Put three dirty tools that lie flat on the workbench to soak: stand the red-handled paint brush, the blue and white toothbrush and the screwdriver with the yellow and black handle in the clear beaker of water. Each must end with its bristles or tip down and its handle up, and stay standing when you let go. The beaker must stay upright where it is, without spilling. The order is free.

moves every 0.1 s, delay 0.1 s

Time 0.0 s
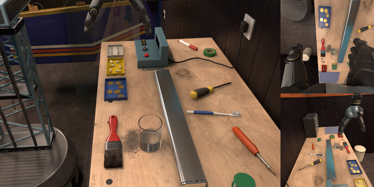C536 R483574441500600500600500508152t500408676i530590678m500590678r470590678e391439460

hold
Ri500503499r500503499
Ri500513494r500513494
Ri500520490r500520490
Ri500527483r500527483
Ri500521485r500521485
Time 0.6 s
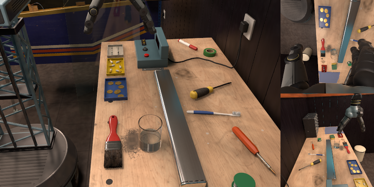C536 R483574441500600500600500508152t500408676i530606671m500590678r470606671e391439460

Ri500513490r500513490
Ri500507494r500507494
hold
hold
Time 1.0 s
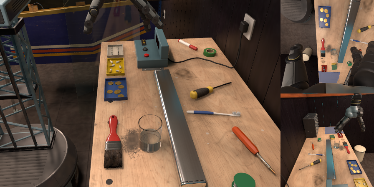C536 R483574441500600500600500508152t500407676i530624658m500590678r470624658e391439460

R499504496t500504500m500497500
R498512491500499500500t500507500m500493500
R497522484500498500500t500510500m500490500
R496530479500496500500t500510499m500490499
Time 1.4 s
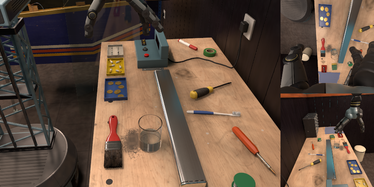C536 R483579437500600500600500509145t500415676i530625657m500583679r470625657e393441457

R495536475500493500500t500509499m500490499
R495539473500491500500t500508500m500490500
R495541473500488498500t500507500m500490500
R495542474500485496500t500506500m500490500
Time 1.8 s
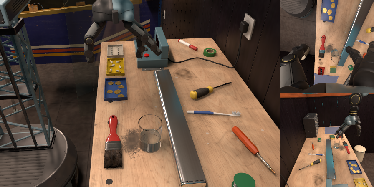C536 R481596425500600500597500523121t500425676i530625657m500570678r470625657e398450447

R494543475499486496500t500507500m500489500
R495543475499490496500t500507500m500489500
R495544476499494497500t500508499m500489500
R495544477499498497500t500509499m500489500
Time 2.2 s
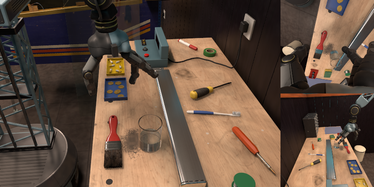C536 R479615414504600500592496538100t500433676i530625657m500556678r470625657e402460435

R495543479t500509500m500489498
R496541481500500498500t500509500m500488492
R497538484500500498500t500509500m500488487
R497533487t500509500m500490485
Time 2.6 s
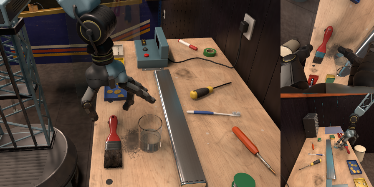C536 R477633406507600500592494539074t500443676i530625657m500540670r470625657e406472426

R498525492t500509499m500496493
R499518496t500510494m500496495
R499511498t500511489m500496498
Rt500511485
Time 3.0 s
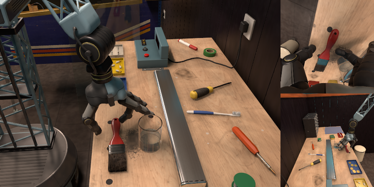C536 R477642403507600500592493538057t500453673i530625657m500534661r470625657e409478423

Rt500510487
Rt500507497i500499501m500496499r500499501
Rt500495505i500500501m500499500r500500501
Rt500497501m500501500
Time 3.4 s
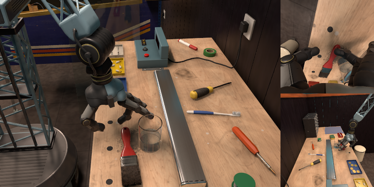C536 R477642403507600500592493538042t500464662i530625657m500530660r470625657e409479423

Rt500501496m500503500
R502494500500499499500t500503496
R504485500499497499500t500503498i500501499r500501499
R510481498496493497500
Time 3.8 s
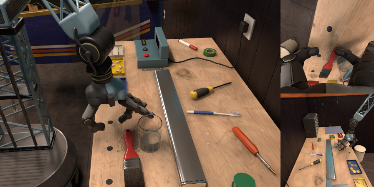C536 R478639403508600499591493540045t500464659i530624658m500532660r470624658e408477424

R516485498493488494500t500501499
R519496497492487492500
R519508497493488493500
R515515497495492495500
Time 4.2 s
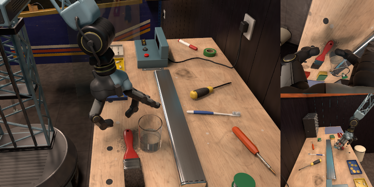C536 R485636402517598492583490555044t500465658i530623658m500533660r470623658e409474427

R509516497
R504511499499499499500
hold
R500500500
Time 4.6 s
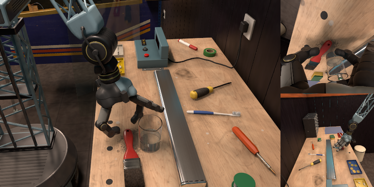C536 R488642401521597490580489560044t500465658i530623658m500533660r470623658e413479428

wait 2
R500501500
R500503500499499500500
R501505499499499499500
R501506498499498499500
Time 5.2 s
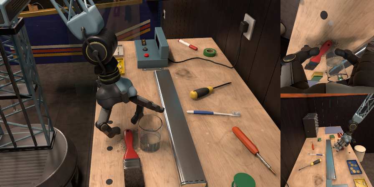C536 R489643401521597489579490560044t500465658i530623658m500533660r470623658e414480428

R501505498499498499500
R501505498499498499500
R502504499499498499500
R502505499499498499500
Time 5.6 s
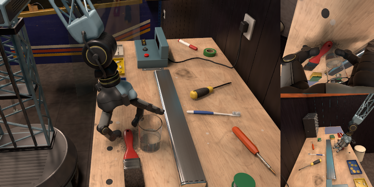C536 R489645400523597489577489562044t500465658i530623658m500533660r470623658e415481428

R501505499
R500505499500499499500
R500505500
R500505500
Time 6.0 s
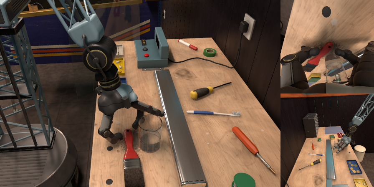C536 R490647399524596488576489564044t500465658i530623658m500533660r470623658e415483427

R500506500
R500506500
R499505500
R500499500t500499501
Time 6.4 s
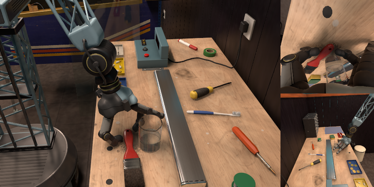C536 R490650399524596488576489564043t500466657i530623658m500533660r470623658e416485427

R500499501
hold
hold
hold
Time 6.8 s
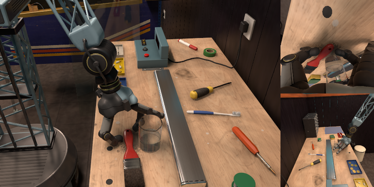C536 R490649399524596488576489564044t500466657i530623658m500533660r470623658e416485427

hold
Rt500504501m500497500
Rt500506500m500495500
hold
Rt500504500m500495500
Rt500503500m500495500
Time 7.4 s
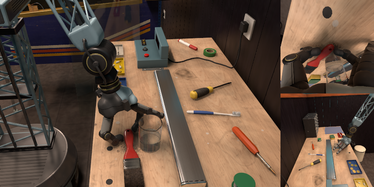C536 R490649399524596488576489564035t500470658i530623658m500528660r470623658e416485427

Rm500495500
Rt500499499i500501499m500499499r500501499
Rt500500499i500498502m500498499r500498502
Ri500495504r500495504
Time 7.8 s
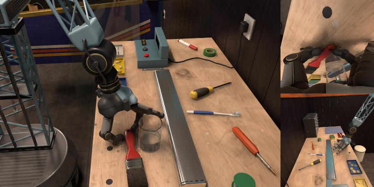C536 R490649399524596488576489564030t500471658i530623658m500525660r470623658e416485427

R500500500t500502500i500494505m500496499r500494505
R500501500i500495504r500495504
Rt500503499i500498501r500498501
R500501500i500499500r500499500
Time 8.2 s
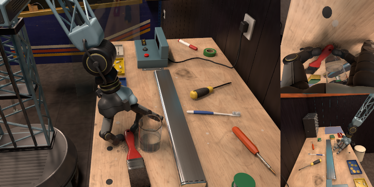C536 R490650399524596488576489564028t500471657i530614666m500523659r470614666e416485427

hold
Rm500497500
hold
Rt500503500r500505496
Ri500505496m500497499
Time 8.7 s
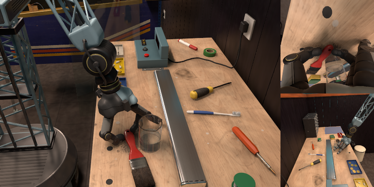C536 R490650399524596488576489564027t500472657i530609670m500522660r470608670e416485427

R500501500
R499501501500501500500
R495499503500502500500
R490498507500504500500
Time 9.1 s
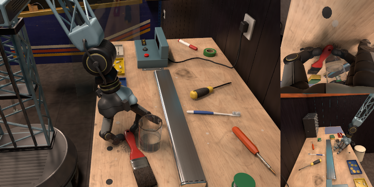C536 R490650399524596488576489564026t500473657i530608670m500522660r470608670e416485427

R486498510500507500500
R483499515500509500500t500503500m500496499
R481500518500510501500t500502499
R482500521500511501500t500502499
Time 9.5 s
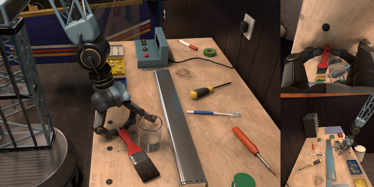C536 R482649406522596485584489553023t500474658i530608670m500521660r470608670e420480438

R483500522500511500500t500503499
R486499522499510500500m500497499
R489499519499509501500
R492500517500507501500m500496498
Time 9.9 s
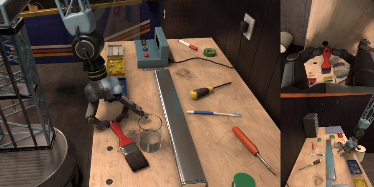C536 R477649414521596482590488541022t500475658i530608670m500521660r470608670e424477449

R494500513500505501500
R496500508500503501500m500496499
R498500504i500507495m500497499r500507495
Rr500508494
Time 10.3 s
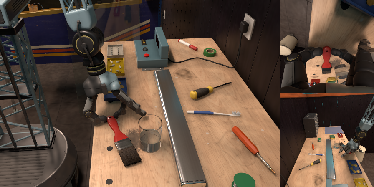C536 R474649418518596481593489535022t500475658i530608670m500520660r470608670e427476457

R500500500500500500500i500507495
Ri500506496
Rt500501499i500502498m500498499r500503498
Rt500501500i500498502m500499500r500501500
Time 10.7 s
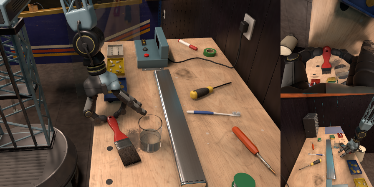C536 R475649419518596481593489535022t500475658i530614666m500520660r470611668e427476458

Rt500499500m500501500
Ri500498502r500499501
Rt500498500m500502500r500498502
Rt500496500i500505497m500505500r500505496
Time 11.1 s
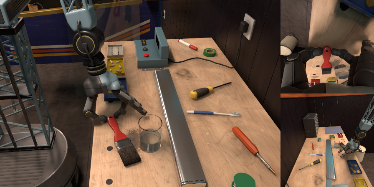C536 R475649419518596481593489535024t500474658i530612668m500521660r470611668e427476458

Rt500494500i500509493m500507500r500509493
Rt500496500i500507494r500511492
Ri500506495r500508494
Ri500506495r500506495
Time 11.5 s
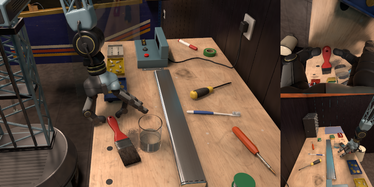C536 R475649419518596481593489535034t500470658i530619662m500528660r470618663e427476458

Rr500505495
Rr500504496
R500500498501500500500i500501499r500503497
R503500493503499501500r500503497
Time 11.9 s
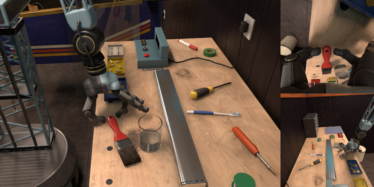C536 R475649418518596481593489535036t500469658i530624658m500528660r470620661e426476457

R505499486504497503500
R507499480506496504500i500502498
R508499478507495504500r500503497e480510448
R508499477508496504500r500503497e481512453
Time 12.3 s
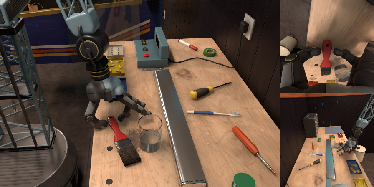C536 R477649413514598488592491538036t500469658i530623659m500528660r470619662e422477444

R508498480507496504500r500503497e482514458
R507499484506497503500r500507494e485514466
R504499487505498502500
R502499493503499501500r500507493
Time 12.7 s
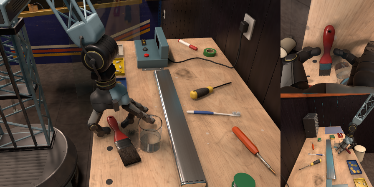C536 R480649405509600498590493543036t500469658i530623659m500528660r470620661e415483427

R500500498r500503497
Rr500502498
Rr500502498
Rr500504496
R500502499500499500500
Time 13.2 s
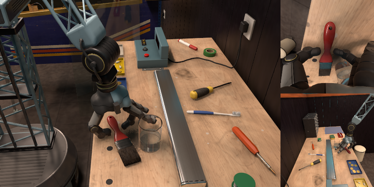C536 R480649404508600500590493543036t500469658i530623659m500528660r470622660e413485424

R501504498499498500500
R501505498
R500505500
R500499500
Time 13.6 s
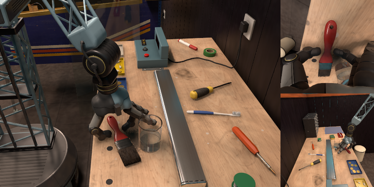C536 R480650403508600499589493545035t500470657i530623659m500528660r470622660e414486424

hold
hold
R499500501
hold
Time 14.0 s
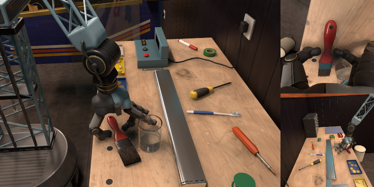C536 R481650403508600499589493545036t500469657i530623659m500528660r470622660e414486424

hold
Rt500501501i500502498m500498500r500503497
Rt500505501m500495500
Rt500505500m500495500
Rm500495500
Rt500503500m500495500
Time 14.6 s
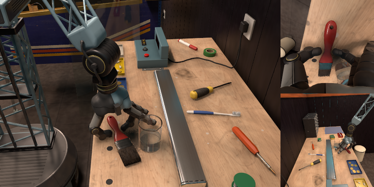C536 R480650403508600499589493545027t500473658i530622659m500524660r470621660e414486424

Rm500495500
Rt500503500m500495500
Rt500504500m500495500
Rt500504500m500495500
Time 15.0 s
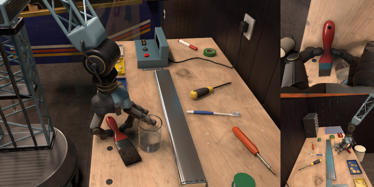C536 R480650403508600499589493545020t500475658i530622659m500519660r470621660e414486424

Rt500500499m500499499
Rt500501498i500501499m500496497r500502498
R500501500t500503498i500497502m500493496r500498501
Rt500504498i500493506r500494505
Rt500505498i500492506m500492497r500493505
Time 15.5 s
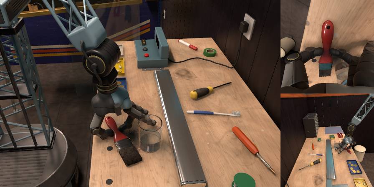C536 R481650403508600499589493545016t500477657i530618663m500516659r470617664e414486424

R500501500i500494504r500495504
Ri500495503r500496503
Ri500494504r500494504
Ri500492505r500497502
hold
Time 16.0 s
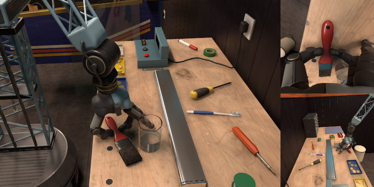C536 R481650403508600499589493545015t500477657i530609669m500516659r470609669e414486424

Ri500495503r500498501
hold
R499502500500500501500
Ri500495503r500497502
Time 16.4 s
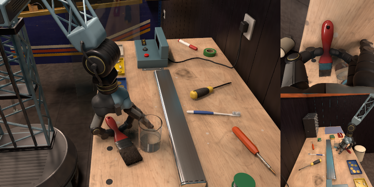C536 R481650403509600500589492545015t500477657i530607670m500516660r470606671e414486423

hold
R498501500
R497496500r500499500
R494488501
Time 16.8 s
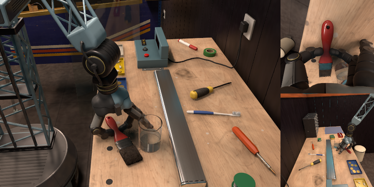C536 R480650404508600500589492545015t500477657i530605672m500516660r470604673e413485423

R489476505498500498500
R484466509497502495500i500498501r500497502
R484459512496509490500t500505498i500498501m500492496r500495502
R488458513495517485500
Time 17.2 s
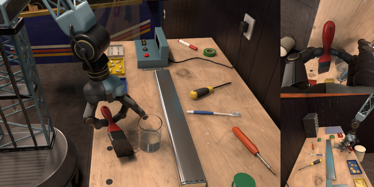C536 R475637407517598495591487540014t500478657i530602674m500515660r470601674e407470430

R493462512497523483500
R499466510500525484500i500498501r500496502
R503469505502525484500
R507470504503524484500
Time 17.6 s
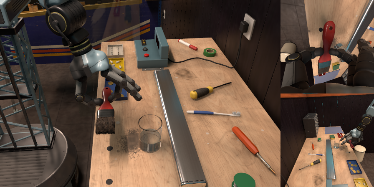C536 R474621410537591484593463506014t500478657i530600674m500515660r470596676e402455443

R509469504504523484500
R512468503505523483500
R514469501506522482500
R516470500507521481500
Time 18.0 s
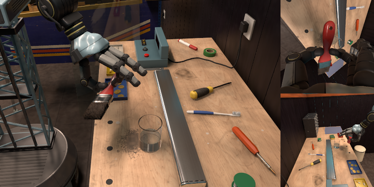C536 R480607411552581474576442472014t500478657i530600675m500515660r470595677e397448448

R518470498508520480500
R518471497509520480500
R519472496510519480500
R520473494510517479500
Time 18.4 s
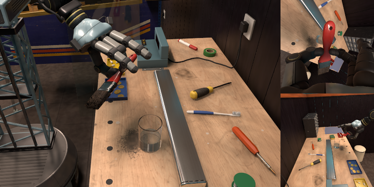C536 R487596410564569467548430447014t500478657i530600675m500515660r470595677e392446445

R520476492511516478500
R519478491512516477500
R518481490513514477500
R517484489513513477500
